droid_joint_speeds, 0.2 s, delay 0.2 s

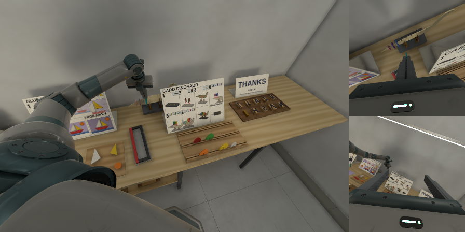R joints 26 47 48 128 -58 89 -16, 396 -360 646, 50 86 -7, 85 -48 21, 128. L joints 38 59 -35 106 -126 94 59, 603 485 221, 27 14 -95, 49 -87 1, 2. Torso joints 855. Base. Head 27 49. Camera 123 36 776, 58 30 -76, 46 -89 0

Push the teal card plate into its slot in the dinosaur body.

[0.00, 0.00, 0.01, 0.01, 0.00, 0.00, 0.01, 0.00, 0.17, -0.18, -0.05, -0.57, -0.15, -0.12, -0.11, 1.00, 0.000, 0.000, 0.000, 0.00, 0.00, 0.00]
